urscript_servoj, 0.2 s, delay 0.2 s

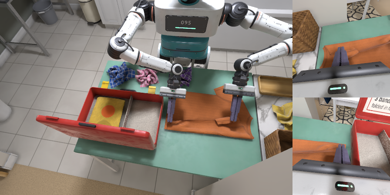R joints 96 13 -117 110 -147 79 -65, 550 -21 44, 80 1 -60, 1 -100 0, 2. L joints 65 74 -81 135 26 -64 75, 505 285 65, 77 0 -64, 0 -100 0, 3. Torso joints 285. Base. Camera 932 14 932, -48 -18 -86, -19 98 -9
servoj([1.6764, 0.2243, -2.0411, 1.9238, -2.5718, 1.3844, -1.1352]) # right
rq_move(251) # right
servoj([1.1365, 1.2975, -1.4223, 2.3519, 0.4510, -1.1146, 1.3164]) # left
rq_move(250) # left
set_torso([0.285])
set_base([0.000, 0.000, 0.0000])

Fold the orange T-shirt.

servoj([1.6886, 0.2269, -2.0278, 1.9049, -2.5385, 1.3640, -1.1652]) # right
rq_move(255) # right
servoj([1.1937, 1.2675, -1.3894, 2.3140, 0.5761, -1.1490, 1.2428]) # left
rq_move(255) # left
set_base([0.000, 0.000, 0.0003])
